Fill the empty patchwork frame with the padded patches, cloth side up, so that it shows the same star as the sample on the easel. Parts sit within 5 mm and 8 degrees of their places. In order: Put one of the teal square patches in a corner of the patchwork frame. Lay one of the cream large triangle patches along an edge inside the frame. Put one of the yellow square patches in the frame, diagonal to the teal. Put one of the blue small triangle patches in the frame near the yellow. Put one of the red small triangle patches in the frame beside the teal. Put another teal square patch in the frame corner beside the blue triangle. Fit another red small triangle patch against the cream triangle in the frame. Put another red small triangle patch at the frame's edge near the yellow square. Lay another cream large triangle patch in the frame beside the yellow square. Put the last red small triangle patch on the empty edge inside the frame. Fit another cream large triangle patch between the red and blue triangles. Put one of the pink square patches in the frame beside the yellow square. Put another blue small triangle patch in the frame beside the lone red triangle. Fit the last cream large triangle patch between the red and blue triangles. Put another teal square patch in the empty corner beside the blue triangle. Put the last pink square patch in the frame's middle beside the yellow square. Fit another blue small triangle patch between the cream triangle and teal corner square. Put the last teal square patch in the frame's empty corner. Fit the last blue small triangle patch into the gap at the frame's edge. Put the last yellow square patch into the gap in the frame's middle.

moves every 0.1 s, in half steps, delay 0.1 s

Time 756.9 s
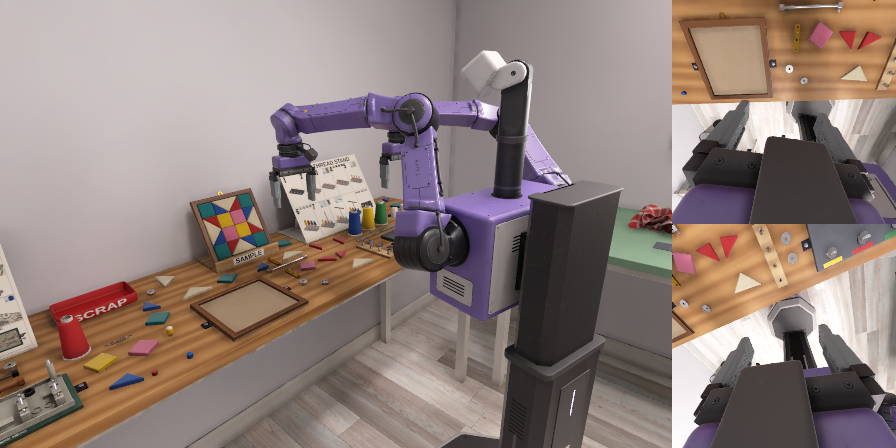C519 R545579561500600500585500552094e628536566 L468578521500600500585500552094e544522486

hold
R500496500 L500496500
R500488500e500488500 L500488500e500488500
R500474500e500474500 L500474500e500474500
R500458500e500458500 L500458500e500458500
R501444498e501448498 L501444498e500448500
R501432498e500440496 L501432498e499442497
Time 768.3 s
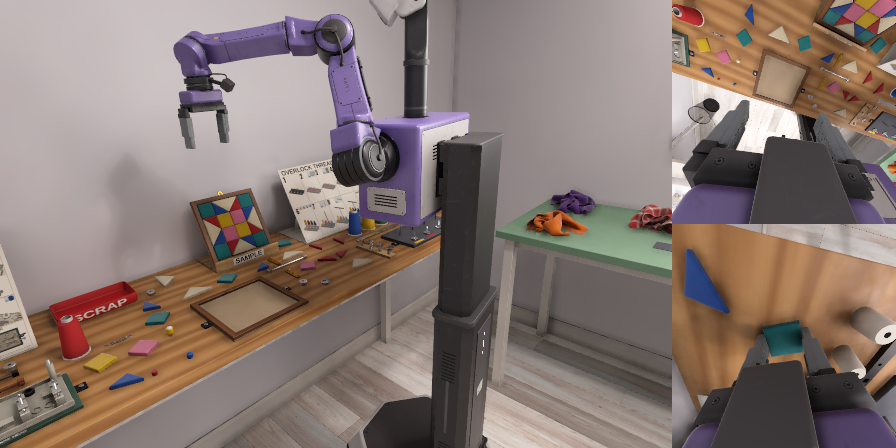C519 R565643718500600500591500459048e595547651 L417535513500600500559500581094e501478509

R495424488
R490398481500498500500
R483382471
R472386449500492500500
R460402425500486500500
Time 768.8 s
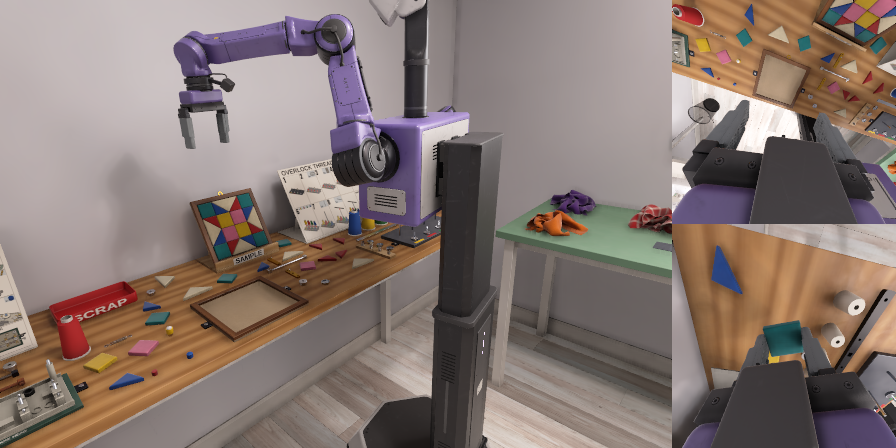C519 R564626715500600500591500459048e604540649 L417535513500600500559500581094e501478509

R448430401500480500500
R437450386498474499500
R433466377498470499500
R430472374498466499500
R429474373500462500500
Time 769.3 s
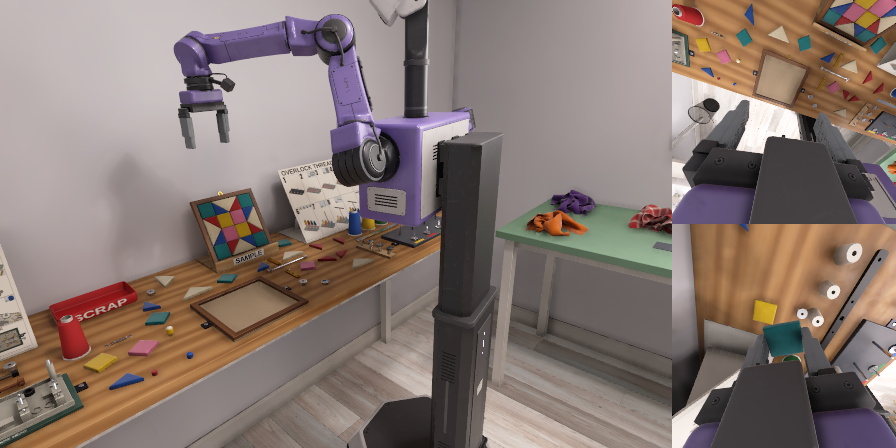C519 R553613696500600500596500473048e616541645 L417535513500600500559500581094e501478509

R430476371499462502500
R430478371500460500500
R430482371497462501500
R430486371498462499500
R430492371497464501500
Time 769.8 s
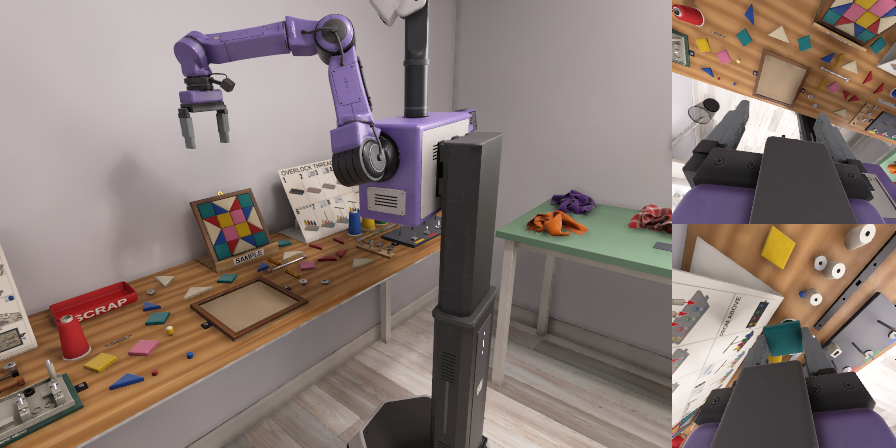C519 R541609674500600501600500496048e618542644 L417535513500600500559500581094e501478509

R431498369498466499500e450460519
R430502371497468501500e440460521
R436508381497474501500
R445512397497482501500
R464512430
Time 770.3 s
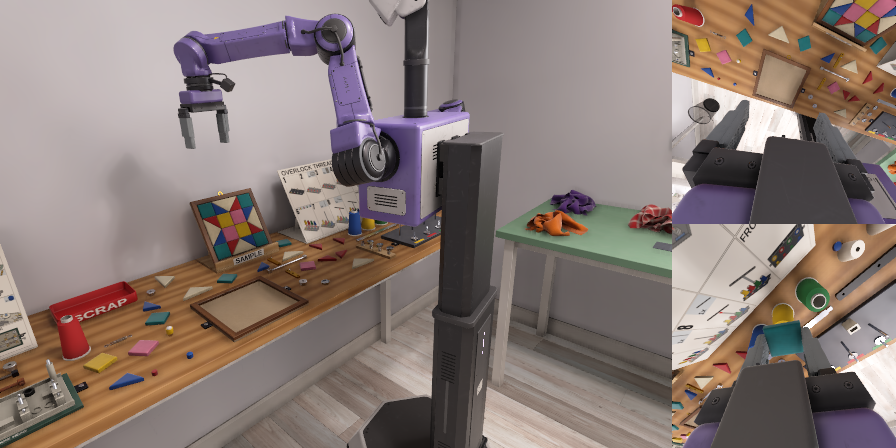C519 R527608650500600501598500519048e609534647 L417535513500600500559500581094e501478509

R480510460
hold
hold
hold
hold
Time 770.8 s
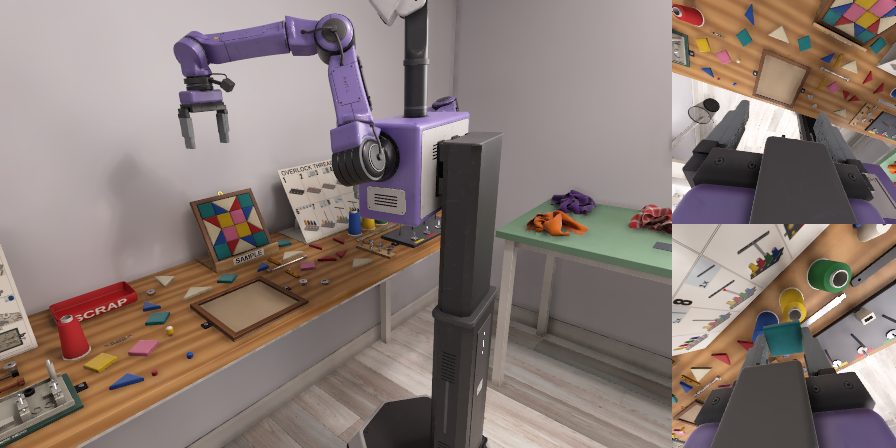C519 R522610641500600500597500523048e603531649 L417535513500600500559500581094e501478509

hold
B500500504
B500500511
B501500521
L499500497 B501500529
R496498498 B501500537
